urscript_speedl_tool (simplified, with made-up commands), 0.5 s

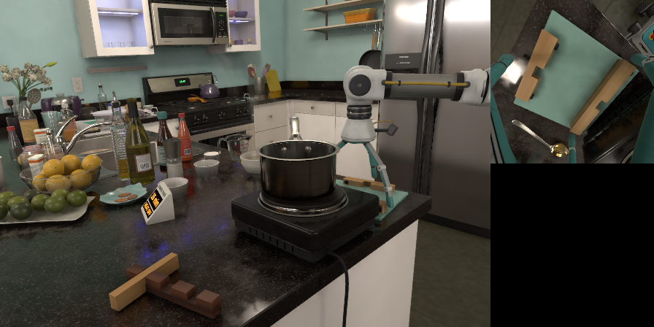R 278 355 883, 0 100 0, -64 0 -77, 175, tips 0 -123 183, 107 61 182, -107 61 183. Base. Camera 371, -2 28 96, 100 5 0

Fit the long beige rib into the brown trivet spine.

speedl(in_tool([0.000, 0.001, 0.004, 0.00, 0.00, 0.00]), a=5)
rq_move(0)
set_thumb([0.000, 0.015, 0.008])
set_index([-0.012, -0.006, 0.008])
set_middle([0.013, -0.006, 0.008])
set_base([0.000, 0.000, 0.000])
